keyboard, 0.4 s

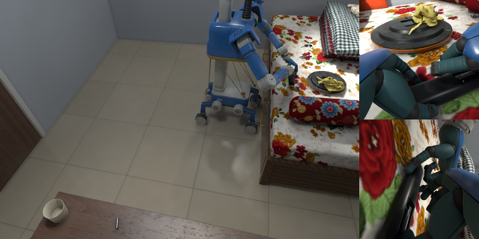R 876 1403 1726, 51 86 -7, 35 -13 93, 40, tips 14 9 115, 15 83 115, 6 44 74. L 883 1415 1799, -15 80 -58, -97 0 26, 26, tips 17 -17 124, 14 -73 125, 6 -45 63. Base. Camera 1429, -5 73 68, 100 6 0

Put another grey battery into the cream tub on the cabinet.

R> r4 w2 x16 thumb 1 2 -1 L> x15
